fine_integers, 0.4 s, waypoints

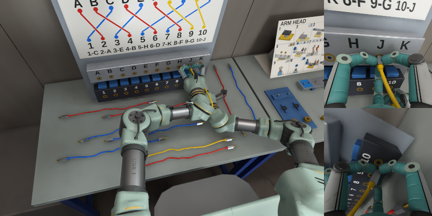R 689 -180 921, 99 11 -7, -8 10 -99, 8, tips 0 -13 131, 9 5 131, -11 7 131. L 700 -129 1044, 99 -11 -2, -8 -81 57, 9, tips 0 15 131, 9 -4 130, -11 -5 131. Base. Camera 74 168 1698, 55 -16 -82, -23 -97 3
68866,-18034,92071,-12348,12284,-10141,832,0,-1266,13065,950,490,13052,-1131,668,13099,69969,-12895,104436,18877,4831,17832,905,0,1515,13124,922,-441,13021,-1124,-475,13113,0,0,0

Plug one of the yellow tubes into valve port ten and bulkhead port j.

70257,-18003,92117,-12356,12302,-10135,0,0,-326,12414,-310,-143,12026,198,-103,12047,70046,-12891,104472,18848,4829,17857,0,0,519,12428,-178,359,12021,376,525,11713,11,-5,-1
